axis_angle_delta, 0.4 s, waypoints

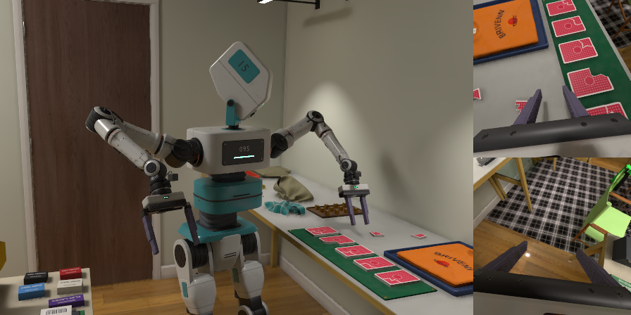R 383 -420 165, 57 0 -82, 0 -100 -1, 128. L 346 489 77, 47 -17 -86, -34 -94 0, 55. Base. Camera 1537 -1007 664, -81 56 -17, 57 82 2

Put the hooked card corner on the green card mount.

right position: 0.0 0.0 0.0
left position: 4.4 6.9 0.0; rotation: 0.01 -0.01 1.00 25.5; gripper: 5.2
base: 0.0 0.0 0.0
